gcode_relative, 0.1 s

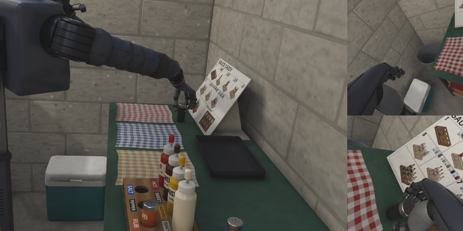R 732 -5 69, 0 0 -100, 100 9 0, 58, tips 15 10 125, 21 83 126, 4 83 125, -13 84 122, -28 86 109. L 429 376 302, 0 0 -100, -94 -34 0, 96, tips 15 12 123, 21 -106 124, 4 -106 125, -13 -107 122, -28 -104 102. Base. Camera -457 -1182 605, 66 68 -33, 74 -67 9

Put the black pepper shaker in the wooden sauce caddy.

T1 G91 G1 X0.0 Y0.0 Z0.0 A0.0 B0.0 C0.0 S51.2
T1 M100 (thumb) 0.0 5.6 0.0
T1 M100 (index) 0.0 -4.8 0.0
T1 M100 (middle) 0.0 -5.5 0.0
T1 M100 (ring) 0.0 -4.8 0.0
T1 M100 (little) 0.0 -5.1 0.0
